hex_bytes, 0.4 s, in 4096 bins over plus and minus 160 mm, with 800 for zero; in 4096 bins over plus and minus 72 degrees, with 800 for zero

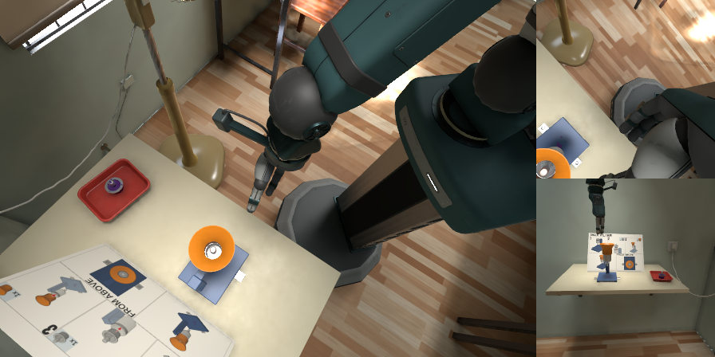R 35 473 168, -28 80 -54, 36 60 71, 55, tips 15 12 124, 21 82 126, 4 82 126. Base. Camera 787, 10 92 39, 99 -11 0

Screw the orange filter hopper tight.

7F57FC7F4800800800683800800800800800800800800800800800800
